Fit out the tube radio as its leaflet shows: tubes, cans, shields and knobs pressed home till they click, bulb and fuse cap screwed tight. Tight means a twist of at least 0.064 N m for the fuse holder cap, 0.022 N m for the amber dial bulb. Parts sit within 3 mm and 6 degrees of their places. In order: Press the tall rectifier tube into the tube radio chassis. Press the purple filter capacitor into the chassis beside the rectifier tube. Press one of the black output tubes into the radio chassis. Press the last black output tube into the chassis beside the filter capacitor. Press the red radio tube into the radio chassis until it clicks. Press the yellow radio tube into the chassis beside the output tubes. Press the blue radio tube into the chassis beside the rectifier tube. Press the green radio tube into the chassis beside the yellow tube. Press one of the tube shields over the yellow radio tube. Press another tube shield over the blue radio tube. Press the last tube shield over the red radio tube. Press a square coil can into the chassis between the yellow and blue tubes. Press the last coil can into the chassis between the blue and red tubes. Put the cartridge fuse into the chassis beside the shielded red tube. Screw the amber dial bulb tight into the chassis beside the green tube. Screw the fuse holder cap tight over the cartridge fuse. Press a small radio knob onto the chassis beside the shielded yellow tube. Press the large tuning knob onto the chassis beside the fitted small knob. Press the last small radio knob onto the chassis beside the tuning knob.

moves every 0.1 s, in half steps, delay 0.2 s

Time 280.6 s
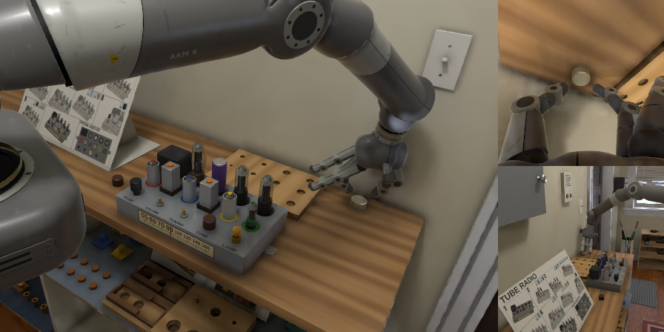C531 R581638457497596526401495509043t500466675i530625657m500532678r470623659e513526387

R499536502
R500522500
hold
Rt500499501
hold
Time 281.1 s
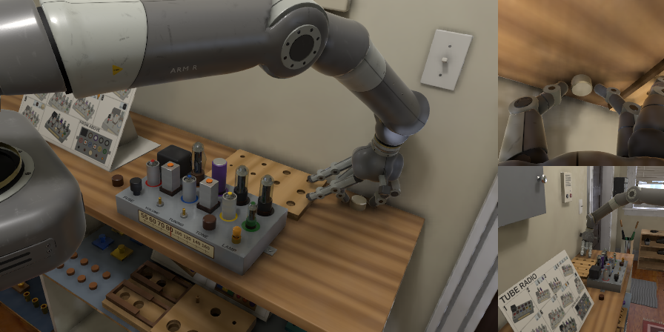C531 R581644457498597526401495509049t500463675i530625657m500535678r470623659e513532387

Rt500503501m500496500
Rt500504500m500495500
Rt500505500
Rt500505500m500495500
Rt500505500m500495500
Rt500505500m500495500
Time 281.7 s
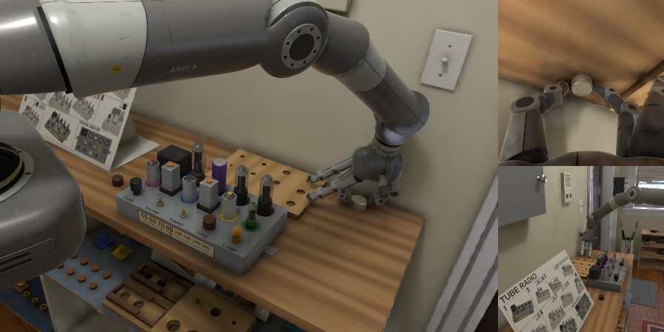C531 R581644457498597526401495509041t500467676i530625657m500531678r470623659e513532387

Rt500501500m500501500
Rt500508497i500498502m500488496r500500499
Rt500517494i500495505m500474490r500497503
Rt500524491i500491508m500464484r500493506
R498502499i500491507m500466486r500492506
R496488499t500523492i500492506m500466486r500491506
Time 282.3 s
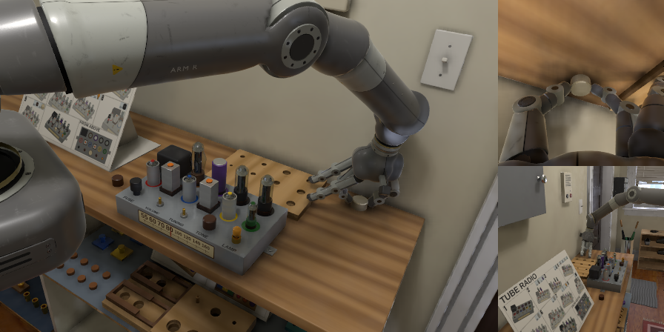C531 R581644457498597526401495509033t500470675i530620661m500526677r470619662e513532387

R492466498i500492506r500493505
R479442494i500492505r500492505e489416495
R459430489i500492505r500492505
R438426484500498500500
R425428480i500493504r500494503
